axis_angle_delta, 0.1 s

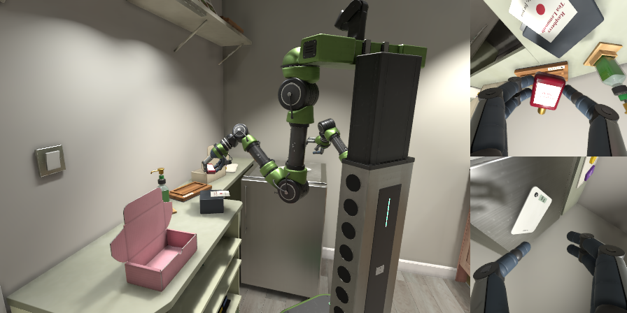R 526 -268 210, 87 -1 -49, 40 61 69, 57, tips 0 -37 145, 12 36 146, -12 37 146. L 440 442 191, 53 20 -83, -24 97 9, 45, tips 0 30 145, 12 -30 146, -12 -33 147. Base. Camera -726 895 540, 87 -44 -23, -45 -89 0

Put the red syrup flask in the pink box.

right position: 0.1 0.0 0.0; rotation: -0.28 0.96 0.03 0.1; gripper: 5.7; thumb: 0.0 0.0 0.0; index: 0.0 0.0 0.0; middle: 0.0 0.0 0.0
left position: -1.3 1.0 -0.3; rotation: 0.13 0.75 0.65 1.6; gripper: 3.0; thumb: 0.0 -0.7 -0.2; index: 0.0 0.6 -0.1; middle: 0.0 0.7 -0.1
base: 0.0 0.0 0.0
